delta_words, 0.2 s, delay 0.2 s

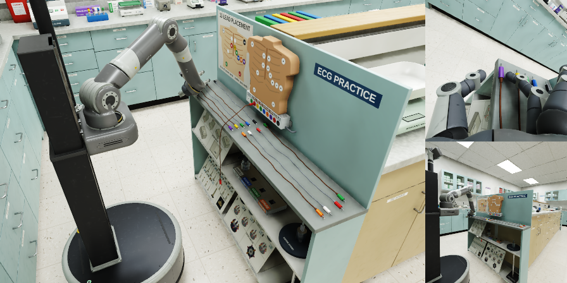R -162 803 1769, -20 46 87, 81 -42 41, 41, tips 0 -34 176, 30 125 156, 0 31 178, -30 125 157. Base. Camera 1580, -1 56 83, 100 2 0

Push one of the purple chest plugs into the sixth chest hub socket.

R right 4 up 5 away 3 cw 1 close 18t500509500i500500501m500491500r500499500 B500500500
